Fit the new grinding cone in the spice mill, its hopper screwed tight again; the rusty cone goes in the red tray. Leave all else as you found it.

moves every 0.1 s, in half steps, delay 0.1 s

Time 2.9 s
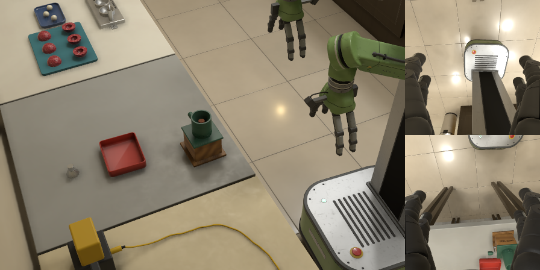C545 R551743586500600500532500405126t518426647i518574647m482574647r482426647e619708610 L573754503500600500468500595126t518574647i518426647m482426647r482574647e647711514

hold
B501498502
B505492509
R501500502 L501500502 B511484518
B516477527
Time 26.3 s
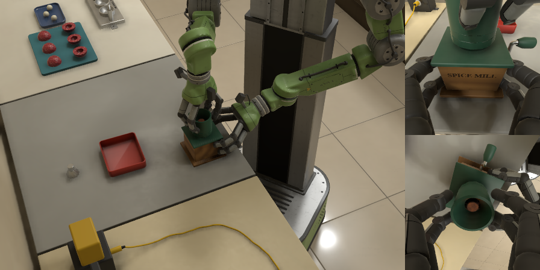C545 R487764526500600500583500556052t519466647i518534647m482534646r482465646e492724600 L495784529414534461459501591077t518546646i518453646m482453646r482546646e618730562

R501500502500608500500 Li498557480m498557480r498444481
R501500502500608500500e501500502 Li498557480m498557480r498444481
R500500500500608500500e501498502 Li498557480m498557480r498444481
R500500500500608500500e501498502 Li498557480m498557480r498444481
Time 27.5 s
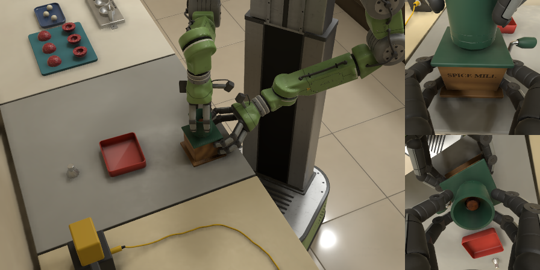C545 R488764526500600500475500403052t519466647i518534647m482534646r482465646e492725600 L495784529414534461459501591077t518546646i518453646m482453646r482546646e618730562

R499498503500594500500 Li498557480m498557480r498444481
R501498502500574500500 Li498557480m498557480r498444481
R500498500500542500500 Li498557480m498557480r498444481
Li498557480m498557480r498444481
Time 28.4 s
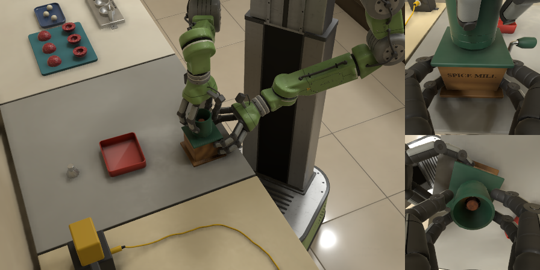C545 R488764526500600500428500431048t519468647i518532647m482533647r482467647e492727598 L495784529414534461459501591077t518546646i518453646m482453646r482546646e618730562

Rt500505500i500494500m500495500r500505500 Li498557480m498557480r498444481
Rt500502500i500499500m500495500r500505500 Li498557480m498557480r498444481
Rt500499500m500499500r500505500 Li498557480m498557480r498444481
R498500501t500502499i500497499m500498499r500501499 Li498557480m498557480r498444481
Rt500516496i500476493m500478494r500520494 Li498557480m498557480r498444481
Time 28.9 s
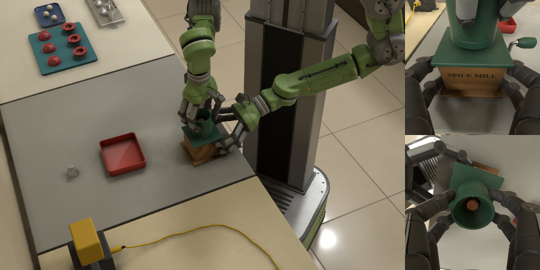C545 R488764526500600500427500431044t519470647i518530647m482530647r482472647e492727598 L495784529414534461459501591077t518546646i518453646m482453646r482546646e618730562

R501500502498496501500t500530489i500459482m500460482r500539482 Lt501462491i498557480m498557480r498444481
R501500502498472501500t500538482i500449471m500450471r500550471 Li498557480m498557480r498444481
R501498502500442500500m500451472r500548472 Li498557480m498557480r498444481
R499498503500416500500e500478504 Li498557481m498557480r498444481e500502500
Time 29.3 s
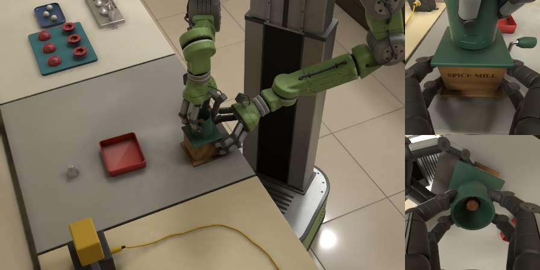C545 R488764526500600500444500417038t520474646i518528646m482527646r482475646e492727599 L495784529414534461459501591077t519546646i518453646m482453646r482546646e618730562

R501498502500400500500t499535483 Li498557481m498557480r498444481
R501498502500394500500 Li498557481m498557480r498444481
R501498502500392500500 Li498557481m498557480r498444481
R501498502500392500500 Li498557481m498557480r498444481
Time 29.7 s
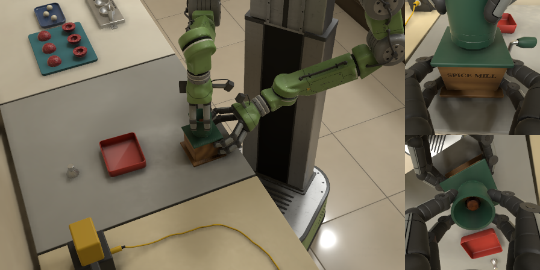C545 R488764526500600500517500401038t520474646i518528646m482527646r482475646e492722600 L495784529414534461459501591077t519546646i518453646m482453646r482546646e618730562

R501498502501392502500 Li498557481m498557480r498444481
R501498502501392502500 Li498557481m498557480r498444481
R499498503500392500500e501474506 Li498557481m498557480r498444481
R500498504500392500500 Li498557481m498557480r498444481
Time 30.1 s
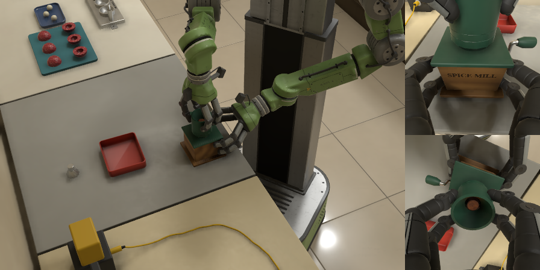C545 R487764526500600500583500444038t520474646i518528646m482527646r482475646e492718601 L495784529414534461459501591077t519546646i518453646m482453646r482546646e618730562

R502498504501392502500 Li498557481m498557480r498444481
R502498504501392502500 Li498557481m498557480r498444481
R500498504500392500500 Li498557481m498557480r498444481
R500498504500392500500 Li498557481m498557480r498444481
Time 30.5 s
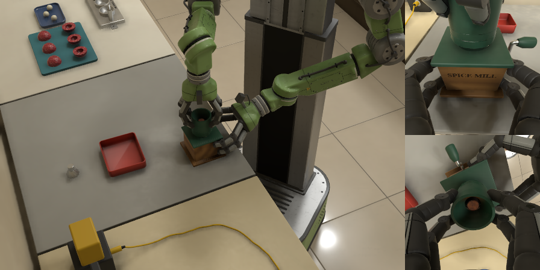C545 R488764526500600500598500521038t520474646i518528646m482527646r482475646e492714602 L495784529414534462459501591077t519546646i518453646m482453646r482546646e618730562

R500496504501392502500e501494502 Li498557481m498556480r498444481
R500498504499392503500 Li498557481m498557480r498444481
R499498503498392501500e501502502 Li498557481m498556480r498444481
R499496503501392502500 Li498557481m498556480r498444481
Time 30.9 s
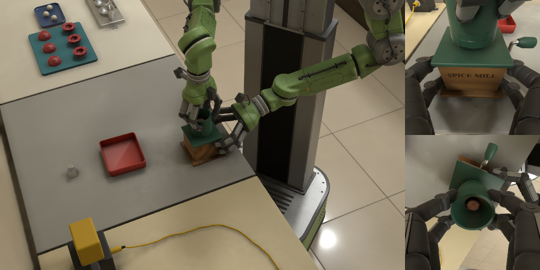C545 R488764526500600500553500585038t520474646i518527646m482527646r482475646e492713602 L495784529414534462459501591077t519546646i518453646m482453646r482546646e618730562

R499498503501392502500e500502500 Li498557481m498557480r498444481
R499498503498392501500 Li498557480m498557480r498444481
R499498503498392501500e499504503 Li498557480m498557480r498444481
R499498503498390501500e500504500 Li498557481m498557480r498444481
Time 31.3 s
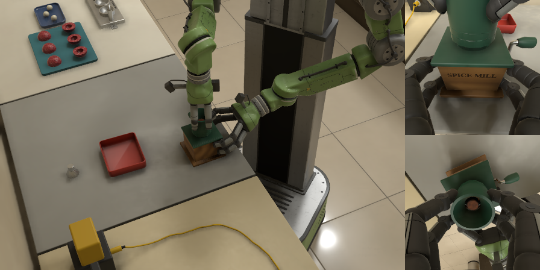C545 R488764526500600500475500597038t520474646i518527646m482527646r482475646e492713602 L495784529414534461459501591077t519546646i518453646m482453646r482546646e618730562

R497498504498390501500 Li498557481m498557480r498444481
R497498504500392500500e501500502 Li498557480m498557480r498444481
R499498503501396502500 Li498557480m498557480r498444481
R498498501498408501500t498535483i501451471m501452472r501547473e500506500 Li498557481m498556480r498444481e501498502
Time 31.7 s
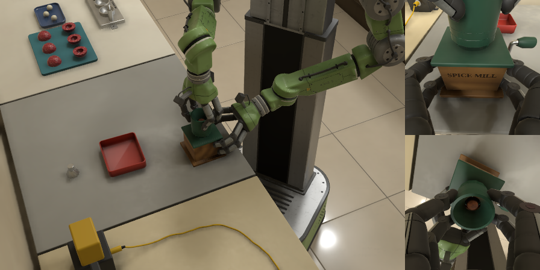C545 R488763526500600501413500550038t520474646i518527646m482527646r482475646e492712602 L495784529414534461459501591077t519546646i518453646m482453646r482546646e618731562

R498498501498426501500 Li498557481m498557480r498444481
R498494501500458500500i501451471m501452472r501546473 Li498557480m498557480r498444481
R499492503500486500500i501451471m501452472r501546473 Li498557480m498557480r498444481
R500492500i501451471m501452472r501546473 Li498557480m498557480r498444481
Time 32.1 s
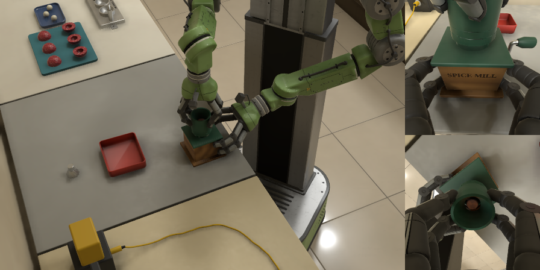C545 R487763526500600500401500516038t519474646i518527646m482527646r482475646e492712602 L495784529414534461459501591077t519546646i518453646m482453646r482546646e618730562

R500492500i501451471m501452472r501546473 Li498557481m498557480r498444481
R501492502i501451471m501452472r501546473 Li498557481m498557480r498444481
Ri501451471m501452472r501546473 Li498557480m498557480r498444481
Ri501451471m501452472r501546473 Li498557480m498557480r498444481
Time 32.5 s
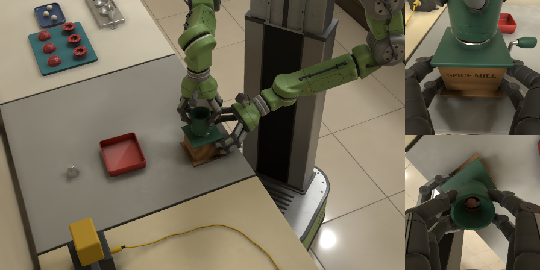C545 R488762526500600500401500517038t519474646i518527646m482527646r482475646e492712602 L495784529414534461459501591077t519546646i518453646m482453646r482546646e618730562

Ri501451471m501452472r501546473 Li498557480m498557480r498444481
Ri501451471m501452472r501546473 Li498557480m498557480r498444481
R500488500i501451471m501452472r501546473 Li498557480m498557480r498444481
R501474502i501451471m501452472r501546473e500496496 Li498557480m498557480r498444481
R501456502i501451471m501452472r501546473e500496491 Li498557480m498557480r498444481
R497446499i501451472m501452473r501546473e499492485 Li498557481m498557480r498444481
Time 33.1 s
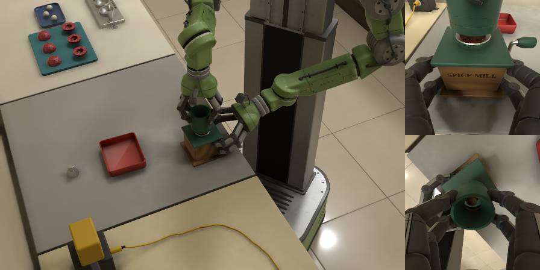C545 R488758526500600500401500517037t519474646i518527646m482526646r482475646e492711601 L495784529414534461459501591077t519546646i518453646m482453646r482546646e618731562

R486450485500504500500i501451472m501452473r501546473e497486470 Li498557480m498557480r498444481
R472464467500512500500i501451471m501452472r501546473e494486456 Li498557480m498557480r498444481
R456488448500518500500i501451471m502452472r502546473e489496441 Li498557480m498557480r498444481
R447512437500524500500i502451471m502452472r502546473 Li498557480m498557480r498444481
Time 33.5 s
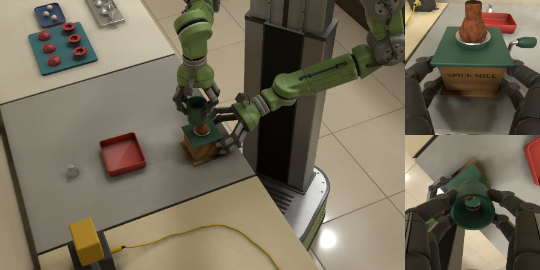C545 R483749521500600500403500523037t519474646i518527646m482526646r482475646e491709593 L495784529414534461459501591077t519546646i518453646m482453646r482546646e618731562

R449538443500526500500i502451472m502452473r502546473 Li498557480m498557480r498444481
R455556451500524500500i502451472m502452473r502546473 Li498557480m498557480r498444481
R462566459498522501500i502451471m502452472r502546473 Li498557480m498557480r498444481
R464568460498522501500i502451471m502452472r502546473 Li498557480m498557480r498444481
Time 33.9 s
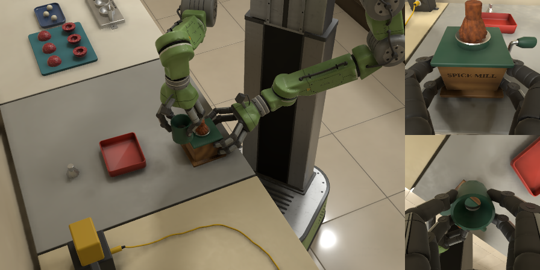C545 R473759509500600501408500540037t519474646i518527646m482526646r482475646e487715581 L495784529414534461459501591077t519546646i518453646m482453646r482546646e618731562

R465568461498524501500i502451471m502452472r502546473 Li498557481m498557480r498444481
R466568463498522501500i502451472m502452473r502546473 Li498557480m498557480r498444481
R475564472496518502500i502451472m502452473r502546473 Li498557480m498557480r498444481
R485558483496512502500i502451471m502452472r502546473 Li498557480m498557480r498444481
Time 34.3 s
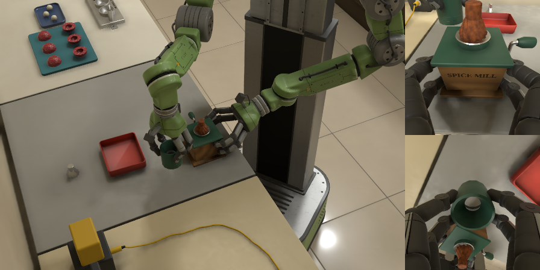C545 R465773501500600501416500554037t519474646i518527646m482526646r482475646e484720574 L495784529414534461459501591077t519546646i518453646m482453646r482546646e618731562

R493546495i502451471m502452472r502546473 Li498557481m498557480r498444481
R498532501i502451471m502452472r502546473 Li498557480m498557480r498444481
R502524504i502451472m502452473r502546474 Li498557480m498557480r498444481
R504518503i502451472m502452473r502546474 Li499557480m499557480r498444481
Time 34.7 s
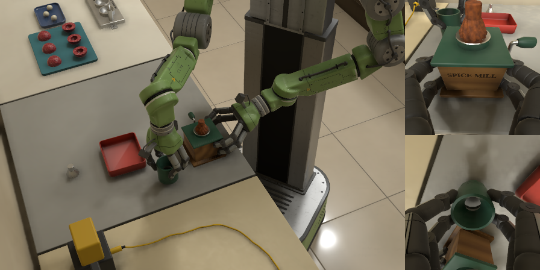C545 R464783499500600501418500557037t519474646i518527646m482526646r482475646e484723573 L495784529414534461459501591077t519546646i518453646m482453646r482546646e618731562

R501510502i502451471m502452472r502546473 Li499557480m499557480r499444481
Ri502451471m502452472r502546473 Li499557480m499557480r499444481
Ri502451472m502452473r502546474 Li499557480m499557480r499444481
Ri502451472m502452473r502546474 Li499557480m499557480r499444481
Rt499527488i502461481m502462482r502537482 Li499557480m499557480r499444481
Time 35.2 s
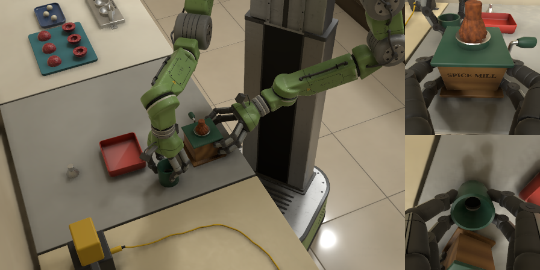C545 R464784499500600500418500557037t519474646i518527646m482526646r482475646e484723573 L495784529414534461459501591077t519546646i518453646m482453646r482546646e618731562

R502500504499498498500t500510497i501485496m501486496r501514496 Li499557480m499557480r499444481
R501500502t500499500i500500501m500500501r500500501 Li499557480m499557480r499444481
R501500502500498500500t500499500i500501500m500501500r500499500 Li499557480m499557480r499444481
Rt499499500i500501500m500502500r500499500 Li499557480m499557480r499444481
Rt499499500i500502500m500502500r500499500 Li499557480m499557480r499444481
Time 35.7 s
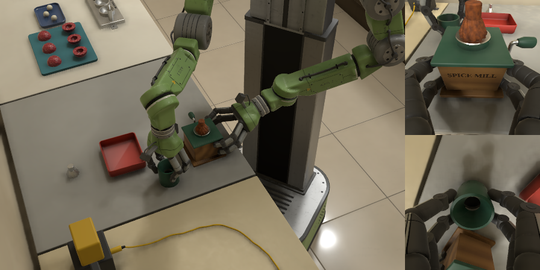C545 R464784499500600500417500556042t520471646i518529647m482528646r482472646e484723573 L495784529414534461459501591077t519546646i518453646m482453646r482546646e618731562

Rt499495500i500505500m500505500r500494500 Li499557480m499557480r499444481
Rt499493500i500506500m500506500r500493500 Li499557480m499557480r499444481
R500496500 Li499557480m499557480r499444481
R500486500t500498500i500502500 Li499557480m499557480r499444481
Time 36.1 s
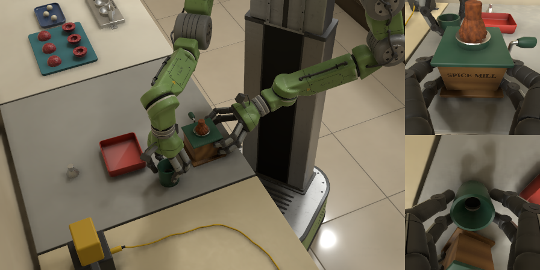C545 R464785499500600500417500556052t519466646i518534647m482533646r482467646e484723573 L495784529414534461459501591077t519546646i518453646m482453646r482546646e618731562

R501472502m500501500 Li499557480m499557480r499444481
R503448505 Li499557480m499557480r499444481
R505430511 Li499557480m499557480r499444481
R520426526 Li499557480m499557480r499444481
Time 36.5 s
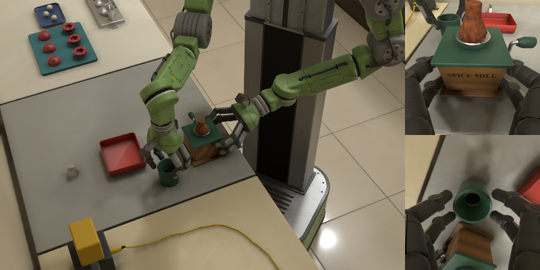C545 R464776499500600500417500556054t519465646i518535647m482535646r482465646e484720574 L495784529414534461459501591077t519546646i518453646m482453646r482546646e618731562

R537432544 Li499557480m499557480r499444481
R552442559 Li499557480m499557480r499444481
R558452567
R561462574
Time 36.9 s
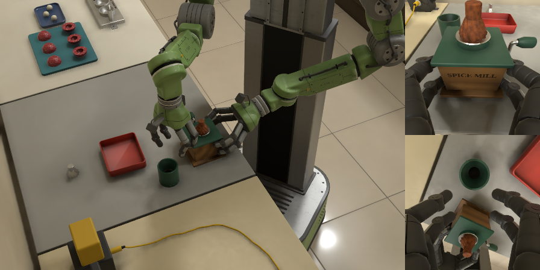C545 R473763509500600499417500556054t519465646i518535647m482535646r482465646e488718585 L495784529414534461459501591077t519546646i518453646m482453646r482546646e618731562

R562472576
R561482573
R555490566
R540498549
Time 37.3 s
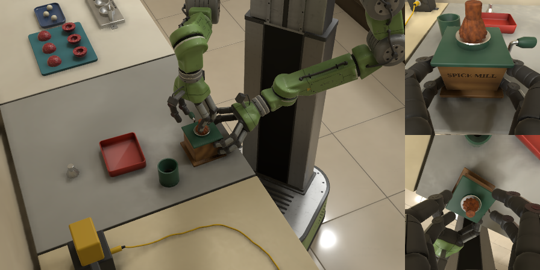C545 R486757524500600499417500556054t519465646i518535647m482535646r482465646e492717600 L495784529414534461459501591077t519546646i518453646m482453646r482546646e618731562

R527500531
R514502515
hold
hold
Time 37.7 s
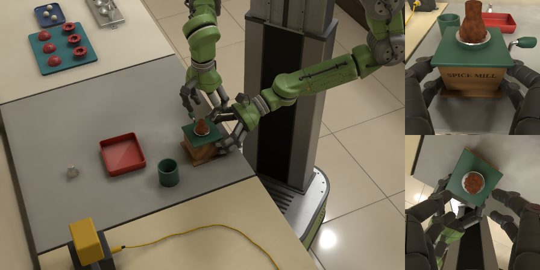C545 R491757529500600500417500556054t519465646i518535647m482535646r482465646e492717603 L495784529414534461459501591077t519546646i518453646m482453646r482546646e618731562

hold
hold
hold
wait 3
R501508502t500505500i500494500m500495500r500505500
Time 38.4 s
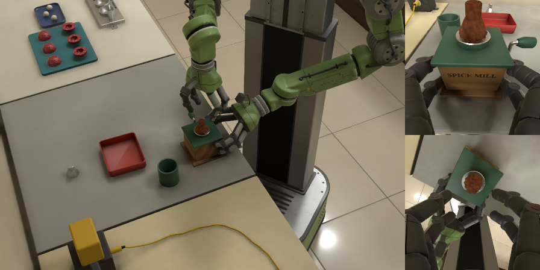C545 R491757529500600500417500556054t519465646i518535647m482535646r482465646e492717603 L495784529414534461459501591077t519546646i518453646m482453646r482546646e618731562

R499518503t500511500i500489500m500489500r500511500
R499526503t500511500i500489500m500489500r500511500
R499528503t500508498i500487497m500487497r500513497
R499524503t500500501i500499500m500499500r500501500
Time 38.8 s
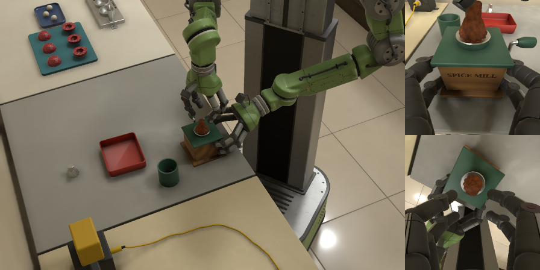C545 R490762530500600500417500556034t519475646i518525647m482525646r482475646e492720604 L495784529414534461459501591077t519546646i518453646m482453646r482546646e618731562

R499520503t500502500i500495499m500496499r500504499
Rt500515496i500480493m500480493r500520493
Rt500501500i500501501m500500501r500500501
R500500500i500506502
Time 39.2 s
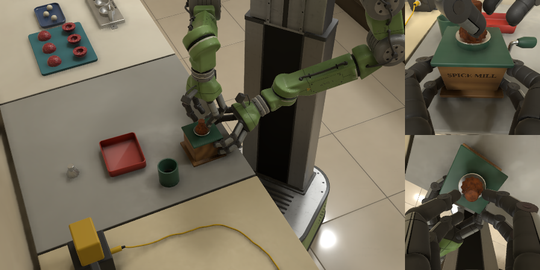C545 R490765530500600500417500556015t519483644i518514644m482513643r482487643e492721604 L495784529414534461459501591077t519546646i518453646m482453646r482546646e618731562

Rt500493503i500510503
Rt500500501i500500501m500500501r500500501
Rt500504500i500496500
Rt500505500i500495500m500496500r500504500
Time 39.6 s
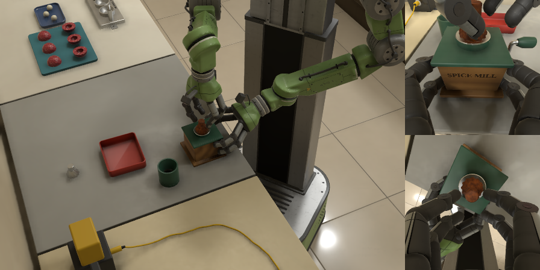C545 R490765530500600500417500556028t519478647i518522647m482520646r482480646e492721604 L495784529414534461459501591077t519546646i518453646m482453646r482546646e618731562

R501498502t500505500i500495500m500496500r500504500
Rt500505500i500495500m500496500r500504500
Rt500505500i500495500m500496500r500504500
Rt500505500i500498500m500496500r500504500
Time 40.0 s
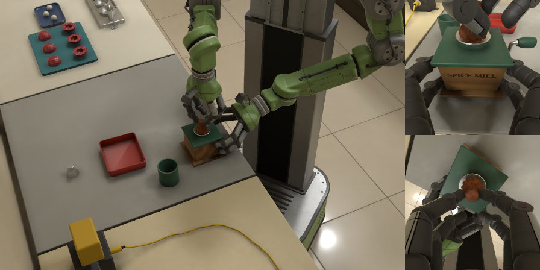C545 R490765530500600500417500556016t519484647i518516647m482515646r482485646e492721604 L495784529414534461459501591077t519546646i518453646m482453646r482546646e618731562

Rt500499500i500500499m500496501r500504501
Rt500499499i500500499m500496500r500504500
Rm500495500r500505500
Rm500494500r500505500
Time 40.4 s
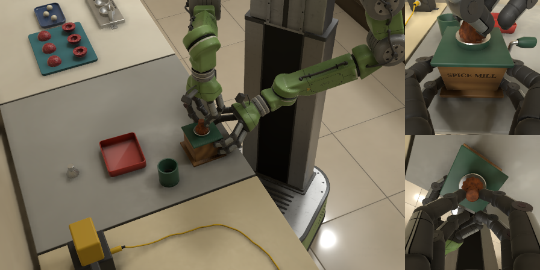C545 R490765530500600500417500556017t519484647i518517646m482511647r482489647e492721604 L495784529414534461459501591077t519546646i518453646m482453646r482546646e618731562

Rr500505500
Rm500498500r500503500
Rt500514495i500481492m500482490r500518490
Rt500527486i500463479m500465475r500535475
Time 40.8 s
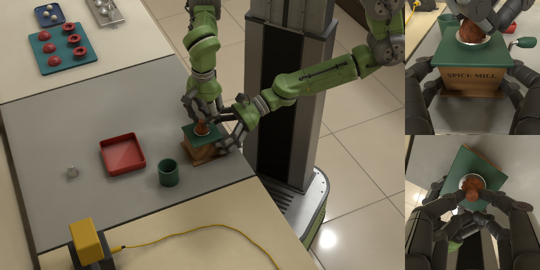C545 R490765530500600500417500556014t519485646i518515646m482506646r482494646e492721604 L495784529414534461459501591077t519546646i518453646m482453646r482546646e618731562

Rt500534479i500454467m500456462r500543463
hold
Rm500458464
Rt500527485i500461475m500463473r500537473
R500492500t500521489i500468482m500470480r500530480
R500488500t500515493i500476489m500478487r500522488
